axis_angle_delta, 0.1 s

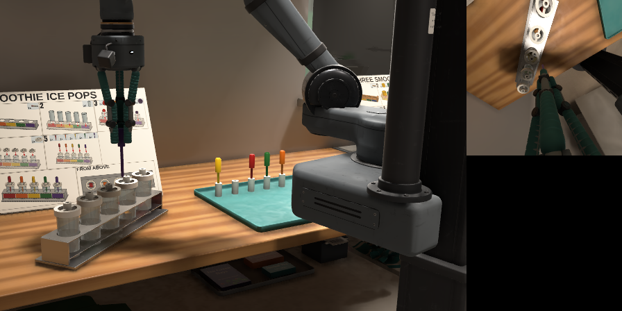R 500 295 216, -1 0 -100, -2 -100 0, 13. Base. Camera -497 865 445, 73 -64 -23, -65 -76 2

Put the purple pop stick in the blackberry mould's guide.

position: -1.3 6.1 -0.4; gripper: 0.8
